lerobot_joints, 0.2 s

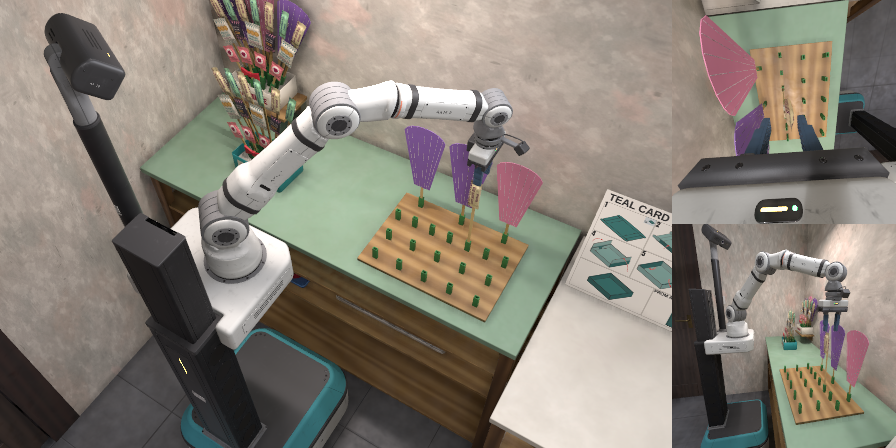R joints 46 41 67 0 72 45, 517 -470 343, 0 0 -100, -100 1 0, 38. Torso joints 594. Base. Camera -595 -819 1566, 50 37 -78, 54 -84 -5
{"j1.pos": 45.8, "j2.pos": 40.9, "j3.pos": 66.7, "j4.pos": 0.1, "j5.pos": 72.2, "j6.pos": 44.7, "grip.pos": 34, "t1.pos": 594.4, "forward.pos": 0.0, "left.pos": 0.0, "turn_left.pos": 0.0}

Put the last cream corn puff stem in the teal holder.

{"j1.pos": 45.8, "j2.pos": 41.4, "j3.pos": 68.5, "j4.pos": 0.1, "j5.pos": 69.9, "j6.pos": 44.7, "grip.pos": 34, "t1.pos": 594.4, "forward.pos": 0.0, "left.pos": 0.0, "turn_left.pos": 0.0}
